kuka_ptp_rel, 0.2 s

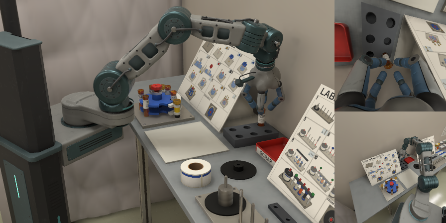R joints 84 -30 40 69 -44 64 -38, 452 -468 104, 26 16 -95, 87 39 30, 34, tips 0 -27 158, 27 0 157, 0 27 157, -27 0 157. Torso joints 576. Base. Camera -757 -1177 687, 66 63 -40, 68 -73 -4

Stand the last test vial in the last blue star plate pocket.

PTP_REL {A1 0.48, A2 -0.72, A3 0.34, A4 0.49, A5 1.23, A6 -0.65, A7 -1.12}
GRIP(34.5)
